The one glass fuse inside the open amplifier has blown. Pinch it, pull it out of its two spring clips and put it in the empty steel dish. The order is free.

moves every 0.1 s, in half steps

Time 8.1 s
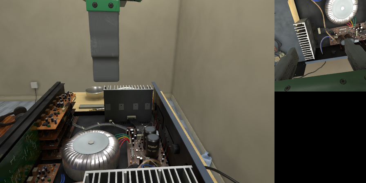C522 R489518314500600500490500600094e437408307

hold
R502500501500498500500
R502504504499494502492
R501508508495488504500
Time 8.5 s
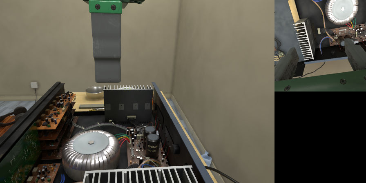C522 R490518314499600499487501599090e438408308

R502514514494480505484
R503518517492474507500
R504520518490470507492
R506520519490468507500
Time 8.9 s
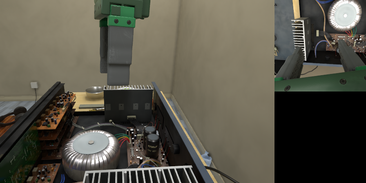C522 R490523318495599491467507594070e443411314

R504520518490466507492
R503522520490468510500
R503522520490468510493
R503522520488468509500
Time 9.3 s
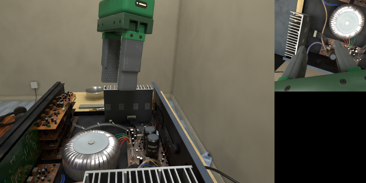C522 R492527322491598482444510582055e449415322

R504522518488468509494
R505524521490466507500
R505524521490466507496
R505524521491468508500
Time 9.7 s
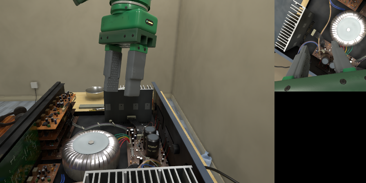C522 R493532327491595471425512565045e453419332

R506524522490468510497
R506526522490468507500
R509526522490468507500
R508526523490468507500
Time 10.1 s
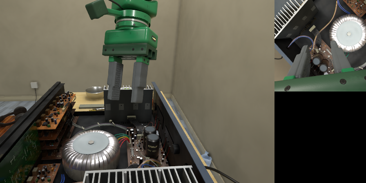C522 R494538332493592462411511544042e457425342

R506528522490468507500
R506530522491468508500
R508532523490468510497
R507530525488468509500
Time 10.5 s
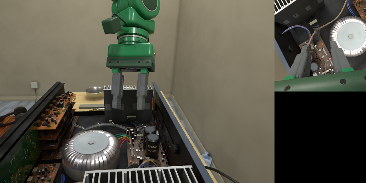C522 R496545337497588453402507520039e459431353

R507530525490466507500
R508530523491468508500
R508530523491470508500
R506524519494476505500
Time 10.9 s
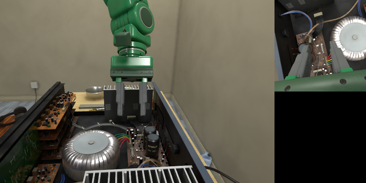C522 R497552342503585447400501496039e460438363

R503516512496482502500
R502506507499490502500
hold
R500500500
hold
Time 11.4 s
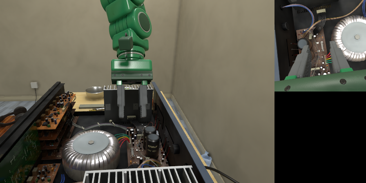C522 R498553343505584446401500490039e459441366

R500500500500500500474
R500506497
R500514493
R501528488
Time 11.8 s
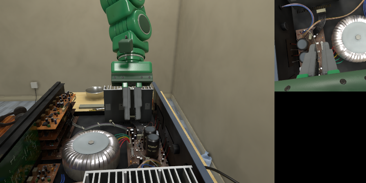C522 R498555342505584446401500490013e460442367

R502544484498502499500
R501554481
R500558483
R499552487
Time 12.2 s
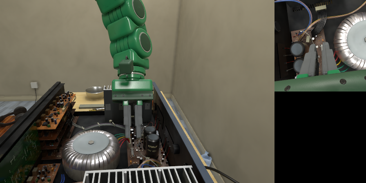C522 R498566339505584445400500491013e464450368

R500542490
R501530496
R500522500
R500512500
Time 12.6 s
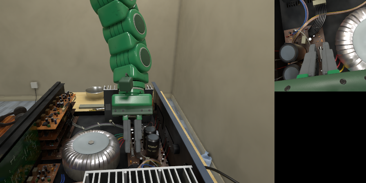C522 R498573338505584445400500491013e467456370

R500506500
R500502500
R500500500500500500487
hold
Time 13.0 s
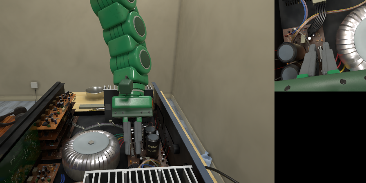C522 R499574338505584445400500491008e467457370

hold
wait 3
R500496500
R500492500
R500488500
